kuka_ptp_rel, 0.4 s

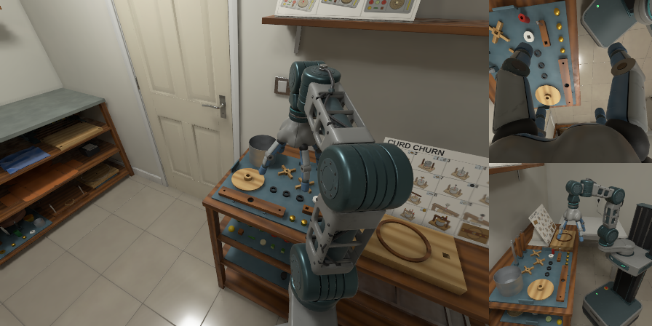R joints 25 -16 -7 93 0 94 -99, 496 -114 294, 0 0 -100, 0 100 0, 160, tips 0 -93 158, 93 0 158, 0 93 158, -93 0 158. Torso joints 584. Base. Head -13 38. Camera 25 143 709, 77 -18 -62, -23 -97 0

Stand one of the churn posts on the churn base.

PTP_REL {A1 0.11, A2 -0.02, A3 0.21, A4 -0.16, A5 0.27, A6 0.00, A7 -0.36}
SET_base({forward 25.9, left -1.2, turn_left -5.79})
